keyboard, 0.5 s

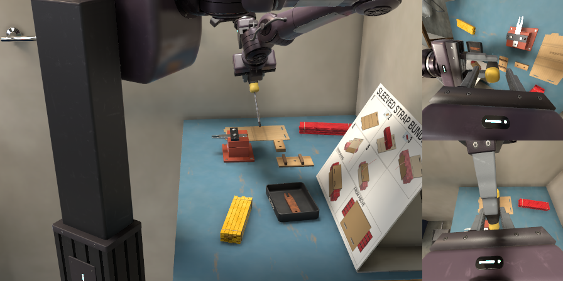R 108 471 1531, 2 64 77, 99 -9 5, 33. L 104 442 1553, 11 81 -58, 2 58 81, 62. Base. Camera 707, -1 40 92, 100 2 0

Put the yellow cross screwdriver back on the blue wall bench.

R> x32 L> a7 r55 w39
